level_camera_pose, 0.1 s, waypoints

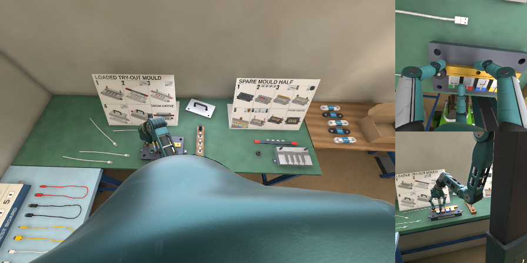R -227 762 334, 0 100 0, 90 0 -43, 63, tips 0 -44 153, 33 19 153, -33 19 152. Base. Camera 821, 0 89 46, 100 0 0
R443690333500600500590500457063t500500500i500500500m500500500 B500500500

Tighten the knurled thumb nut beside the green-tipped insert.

R439690335500600500589500455058t500509499 B500500499
